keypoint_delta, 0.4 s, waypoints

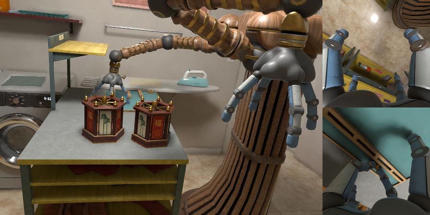R -282 509 1521, -8 100 -1, 19 0 -98, 10, tips 0 -15 178, 118 0 176, 0 14 178, -122 0 174. L 296 203 570, 0 100 0, -2 0 100, 195, tips 0 110 179, 110 0 179, 0 -110 179, -110 0 179. Base. Camera 544, 3 33 94, 99 -10 0

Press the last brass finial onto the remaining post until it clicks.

R520460490502500490498500510t500506497i498500501m500492495r507500503 L500500500501499500501500500 B500500500
